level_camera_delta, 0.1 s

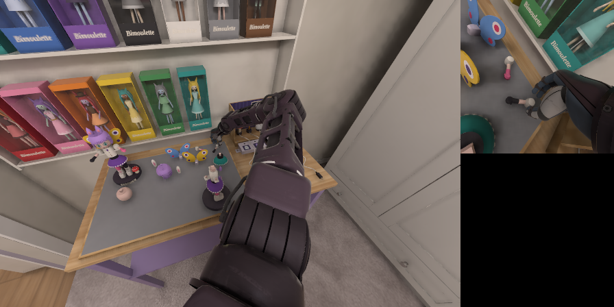R -73 521 603, 0 100 -1, -64 0 77, 26, tips 13 21 104, 20 60 105, 6 59 105, -8 34 55, -17 33 50. Base. Head -68 43. Camera 1357, -1 70 71, 100 1 0

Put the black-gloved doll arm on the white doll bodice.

R499509501501499500499t500499500i501500500m499500500r500500499l500500500 B500500500
